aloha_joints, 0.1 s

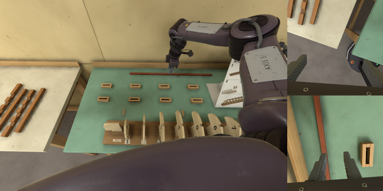R joints 97 32 -125 57 -64 19 44, 622 -330 91, 5 -1 -100, -96 27 -5, 32. L joints -5 135 -5 100 -69 42 108, 407 484 331, 0 0 -100, 0 -100 0, 110. Torso joints 811. Base. Head -14 57. Camera 124 -17 648, 52 -13 -84, -25 -97 0
[-0.081, 2.358, -0.095, 1.747, -1.197, 0.734, 1.887, 1.00, 1.687, 0.563, -2.174, 0.991, -1.112, 0.337, 0.764, 0.30, 0.811, 0.000, 0.000, 0.000, -0.250, 1.001]

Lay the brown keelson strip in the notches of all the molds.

[-0.077, 2.359, -0.097, 1.748, -1.199, 0.736, 1.885, 1.00, 1.625, 0.499, -2.184, 0.782, -1.106, 0.403, 0.655, 0.30, 0.810, 0.000, 0.000, 0.000, -0.249, 1.001]
